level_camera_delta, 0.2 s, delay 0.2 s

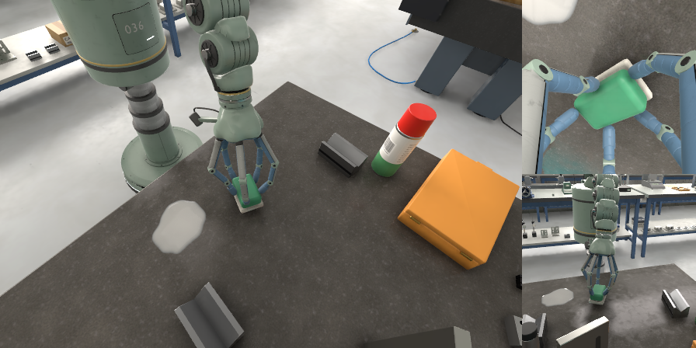R -5 495 326, 12 94 -31, 93 0 37, 51, tips 0 -27 191, 42 -13 191, 20 27 191, -20 28 191, -41 -13 191. Camera 550, 5 80 59, 100 -6 0

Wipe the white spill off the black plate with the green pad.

R457501476500472500485t500519493i475506494m486481493r513479493l528508492
